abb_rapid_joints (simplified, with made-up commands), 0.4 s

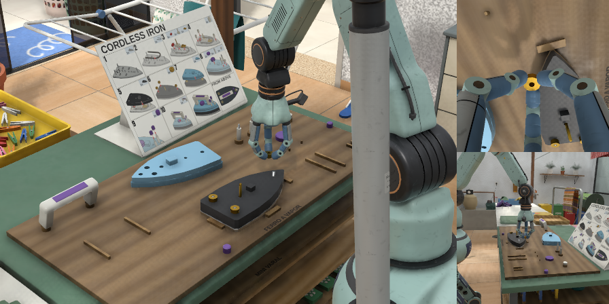R joints 19 20 118 4 34 -156, 389 -136 86, 1 0 -100, -70 71 -1, 13, tips 0 -16 146, 12 7 146, -12 7 146. Torso joints 281. Base. Camera -476 990 912, 57 -65 -50, -75 -66 0
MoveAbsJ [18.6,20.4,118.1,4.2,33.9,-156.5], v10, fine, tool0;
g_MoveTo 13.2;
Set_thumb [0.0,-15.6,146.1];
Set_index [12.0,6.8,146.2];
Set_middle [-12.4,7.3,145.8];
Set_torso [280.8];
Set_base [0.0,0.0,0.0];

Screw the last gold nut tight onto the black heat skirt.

MoveAbsJ [16.9,16.9,125.4,4.3,30.1,-169.8], v150, fine, tool0;
g_MoveTo 0.0;
Set_thumb [0.0,-2.4,139.6];
Set_index [-2.2,-3.9,137.2];
Set_middle [1.9,-1.6,137.0];
